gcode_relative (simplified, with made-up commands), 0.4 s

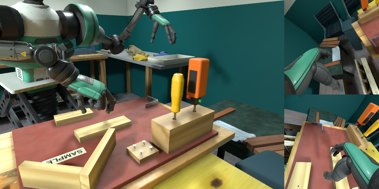R 421 -35 70, -20 20 -96, 69 72 1, 60, tips 15 10 124, 24 84 126, 6 84 125, -10 40 66, -22 39 59. L 355 479 255, 0 0 -100, -100 0 0, 96, tips 15 12 123, 21 -106 124, 4 -106 125, -13 -107 122, -28 -104 102. Base. Camera 862 -392 312, -55 76 -33, 81 59 0

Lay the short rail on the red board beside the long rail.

T1 G91 G1 X-11.7 Y2.9 Z2.2 A0.0 B0.7 C15.9 S59.9
